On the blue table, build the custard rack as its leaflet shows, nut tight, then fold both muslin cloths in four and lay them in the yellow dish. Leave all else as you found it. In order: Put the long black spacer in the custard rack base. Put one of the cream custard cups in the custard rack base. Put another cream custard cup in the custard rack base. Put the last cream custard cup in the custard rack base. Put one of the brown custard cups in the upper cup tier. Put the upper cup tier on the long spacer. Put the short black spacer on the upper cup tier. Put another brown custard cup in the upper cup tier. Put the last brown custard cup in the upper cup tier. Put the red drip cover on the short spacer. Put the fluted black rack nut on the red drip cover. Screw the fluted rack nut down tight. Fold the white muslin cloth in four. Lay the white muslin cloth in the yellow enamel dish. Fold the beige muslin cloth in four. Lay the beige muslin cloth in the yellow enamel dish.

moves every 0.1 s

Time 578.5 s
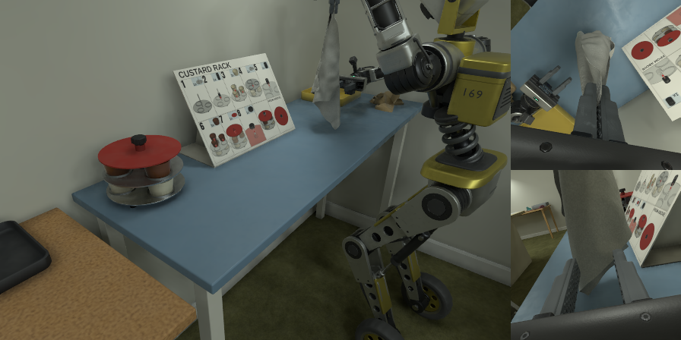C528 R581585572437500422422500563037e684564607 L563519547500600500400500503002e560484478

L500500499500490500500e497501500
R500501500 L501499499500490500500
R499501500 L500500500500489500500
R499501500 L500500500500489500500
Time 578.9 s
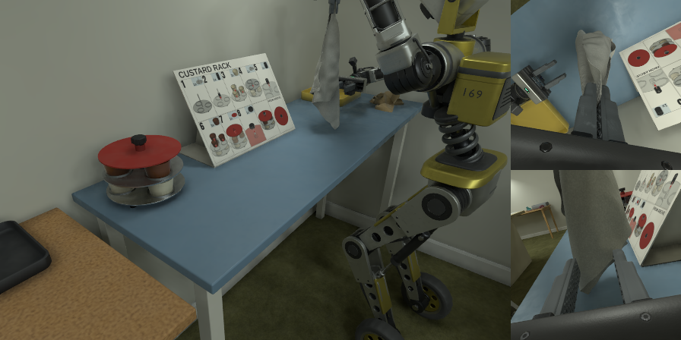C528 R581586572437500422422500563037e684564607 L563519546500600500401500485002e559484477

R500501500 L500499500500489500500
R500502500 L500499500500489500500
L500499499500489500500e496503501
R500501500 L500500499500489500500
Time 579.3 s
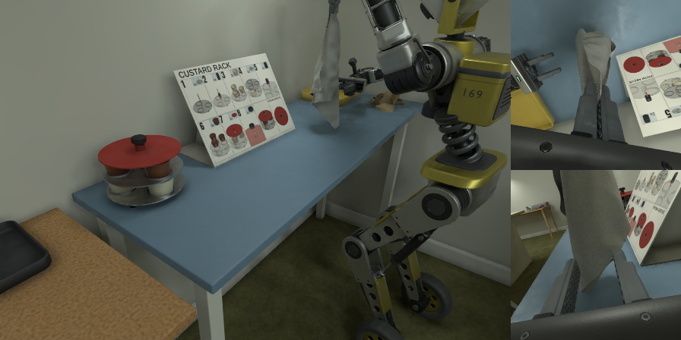C528 R581586572437500422422500563037e684565607 L563518546500600500404500470002e559484477

R500501500 L500500500500489500500
R500501500 L501500500500489500500
R500502500 L501499500500489500500
R499502499499500500503 L500500499500489500500
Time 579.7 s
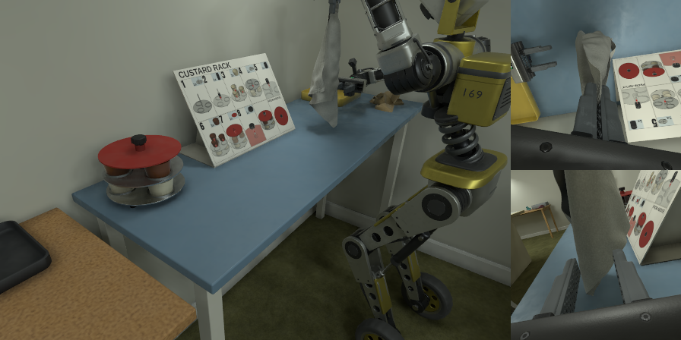C528 R581587572437500422422500563037e684565607 L563518546500600500412500453002e560484477

L500500499500489500500e499500500
R500501500 L500500499500489500500
L499499500500490500500
R500501500 L500499500500492500500e498501501
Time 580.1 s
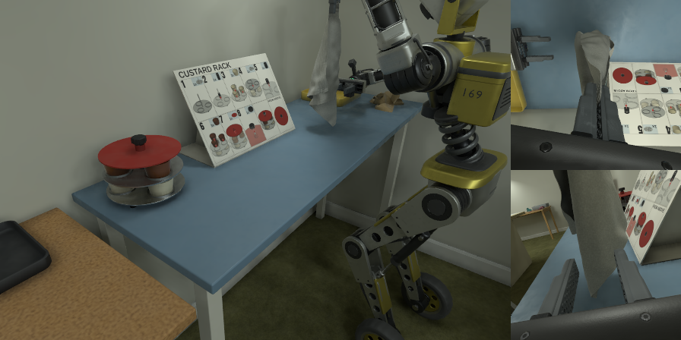C528 R581587572437500422422500563040e684566607 L563518546500600500421500439002e560484477

R500501500 L500500500500494500500
L500500500500496500500e495502501
hold
L500500500500499500500
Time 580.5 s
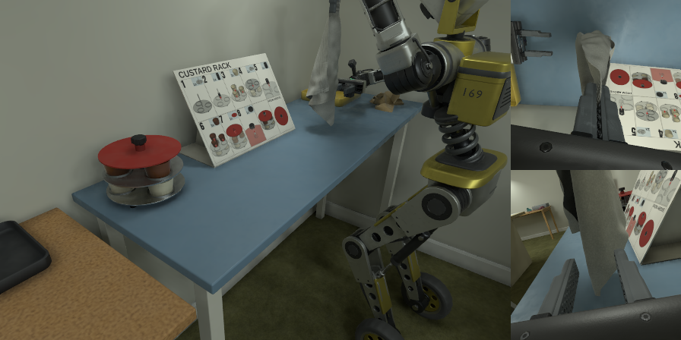C528 R581588572437500422422500563040e683566607 L563518546500600500425500434002e559484477

hold
hold
hold
hold
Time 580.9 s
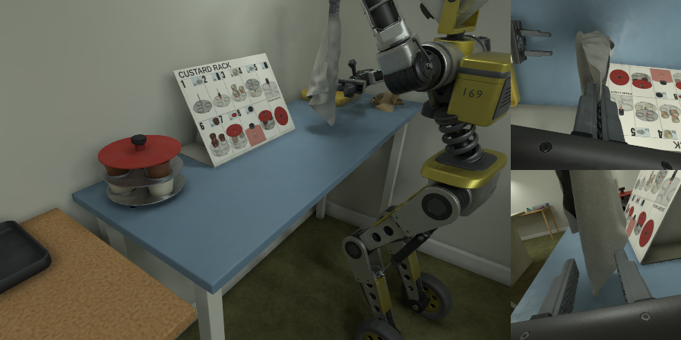C528 R581588572437500422422500563040e683566607 L563518546500600500425500434002e558484477

hold
hold
hold
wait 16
L499500500500497500500
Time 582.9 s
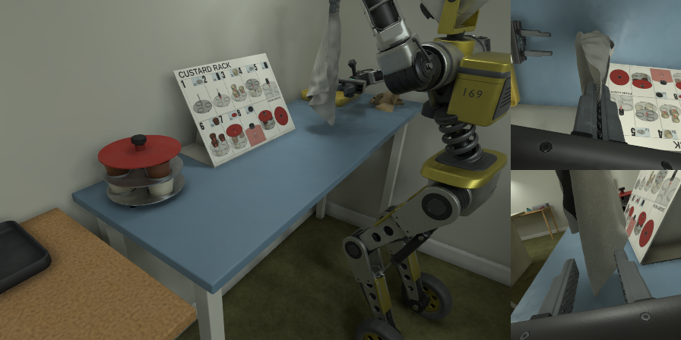C528 R581588572437500422422500563040e683566607 L563518546500600500425500434002e559484477

L499500501500494500500
L499500502500492500500
L498500502500491500500
L497500501500490500500
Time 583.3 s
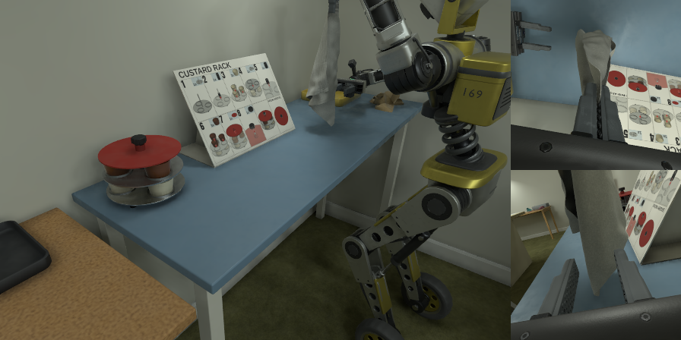C528 R581588572437500422422500563040e683566607 L562518547500600500433500426002e559484478

L497500501500490500500
L498500502500490500500
L498500502500489500500
L498500502500489500500e496503503
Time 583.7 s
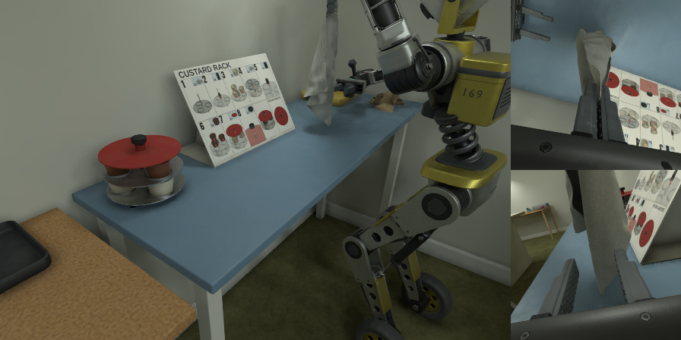C528 R581588572437500422422500563040e683566607 L561518547500600500443500418002e560484478

L498499502500490500500
L497500502500490500500
L497500502500490500500
L498500502500490500500
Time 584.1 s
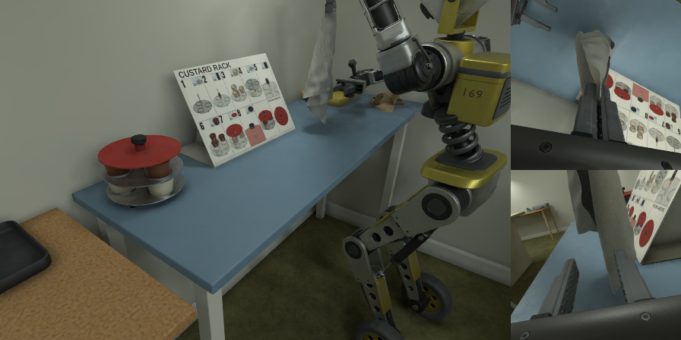C528 R581588572437500422422500563040e683566607 L560518548500600500457500410002e559484479

L498500502500489500500
L498500502500489500500
L498500502500490500500
L498500502500490500500e499502503
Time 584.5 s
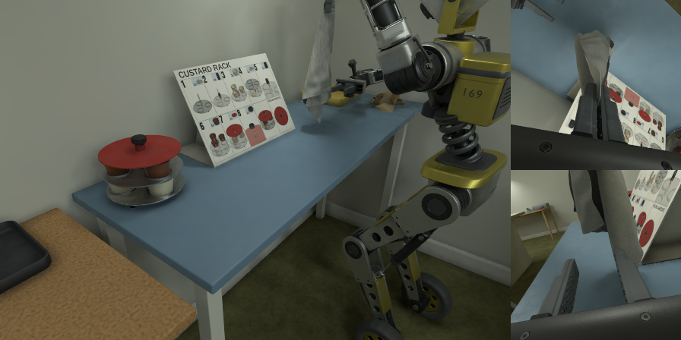C528 R581588572437500422422500563040e683566607 L559518549500600500472500404002e560484480

L497500502500490500500e495504503
L497500501500490500500
L497500501500490500500
L498500502500490500500
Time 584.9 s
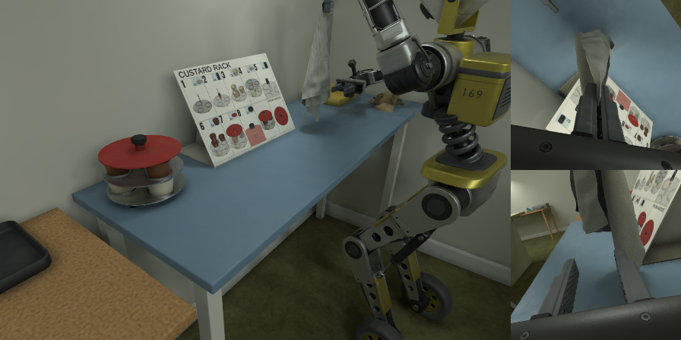C528 R581588572437500422422500563040e683566607 L558518550500600500489500401002e559485481

L498500502500489500500
L498500502500489500500
L498500502500490500500
L498500502500490500500
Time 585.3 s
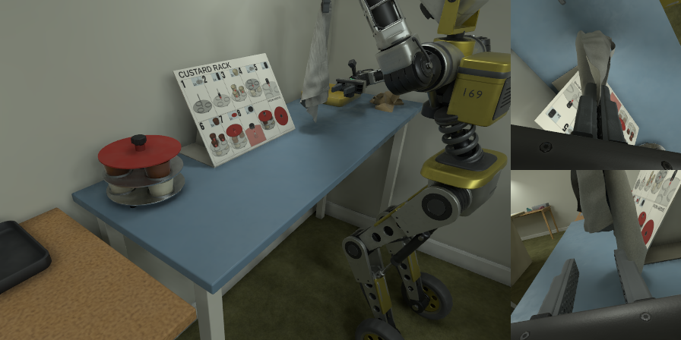C528 R581588572437500422422500563040e684566607 L557518551500600500503500400002e560485482

L498500502499490500500e498502503
L498500502500490500500
L497500502500490500500e497503502
L497500501500490500500
